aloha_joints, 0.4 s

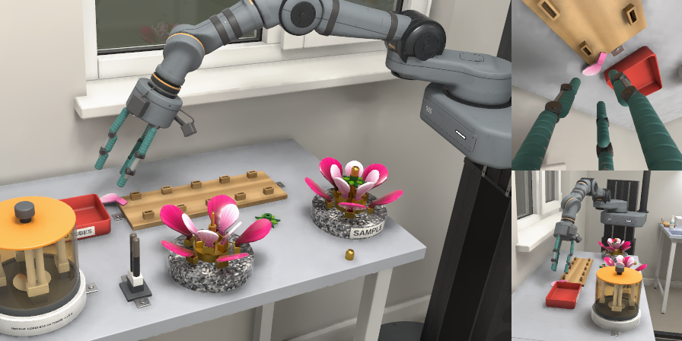R joints 30 -30 70 48 -8 39 -29, 841 -77 77, 48 2 -88, -26 96 -13, 56. Torso joints 822. Base. Camera 950 1155 746, -28 -84 -47, -96 28 7
[0.526, -0.522, 1.218, 0.841, -0.144, 0.679, -0.500, 0.44, 0.822, 0.000, 0.000, 0.000]

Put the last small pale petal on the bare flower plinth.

[0.475, -0.434, 1.315, 0.716, -0.106, 0.704, -0.592, 0.44, 0.822, 0.000, 0.000, 0.000]
